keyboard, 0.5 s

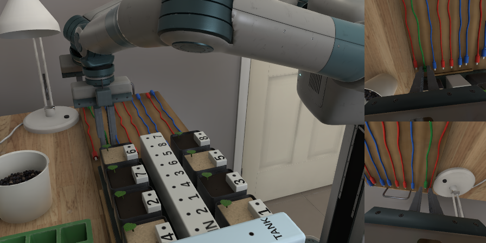R -302 437 1032, -17 87 47, -95 0 -33, 19. L -182 449 740, 2 100 -5, 94 0 33, 12. Base. Camera 520, 0 46 89, 100 1 0

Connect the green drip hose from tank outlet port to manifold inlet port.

R> d1 r1 w1 L> w2 x12
